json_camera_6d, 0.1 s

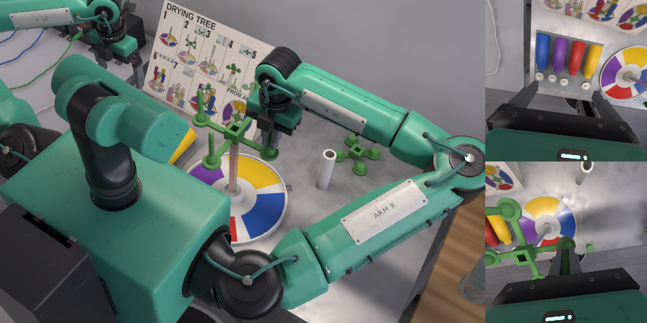R 62 -44 1115, -3 63 78, 85 43 -31, 12. L -308 -222 1262, -2 62 78, 85 42 -31, 110. Base. Camera 1141, 4 -62 -78
{"right": {"position": [0.062, -0.044, 1.115], "rotation": [0.527, -0.648, 0.550, 0.849, 0.428, -0.310], "gripper": 0.012}, "left": {"position": [-0.308, -0.222, 1.262], "rotation": [0.521, -0.662, 0.539, 0.854, 0.418, -0.311], "gripper": 0.110}, "base": [0.000, 0.000, 0.000]}

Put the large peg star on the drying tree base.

{"right": {"position": [0.062, -0.034, 1.126], "rotation": [0.527, -0.648, 0.550, 0.849, 0.432, -0.304], "gripper": 0.000}, "left": {"position": [-0.308, -0.222, 1.262], "rotation": [0.521, -0.662, 0.539, 0.854, 0.418, -0.311], "gripper": 0.110}, "base": [0.000, 0.000, 0.000]}
